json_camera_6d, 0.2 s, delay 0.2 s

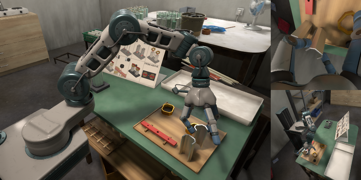R 236 142 666, 5 98 21, 99 -7 11, 40, tips 0 -28 157, 114 0 146, 0 31 158, -113 0 147. Base. Camera 602, 0 -83 -55
{"arm": {"position": [0.236, 0.142, 0.666], "rotation": [-0.123, -0.199, 0.972, 0.991, -0.073, 0.110], "gripper": 0.040, "thumb": [0.000, -0.028, 0.157], "index": [0.114, 0.000, 0.146], "middle": [0.000, 0.031, 0.158], "ring": [-0.113, 0.000, 0.147]}, "base": [0.000, 0.000, 0.000]}

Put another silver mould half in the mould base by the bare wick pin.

{"arm": {"position": [0.235, 0.124, 0.654], "rotation": [-0.123, -0.199, 0.972, 0.991, -0.072, 0.111], "gripper": 0.025, "thumb": [0.000, -0.014, 0.150], "index": [0.104, 0.000, 0.152], "middle": [0.000, 0.006, 0.147], "ring": [-0.104, 0.000, 0.153]}, "base": [0.000, 0.000, 0.000]}
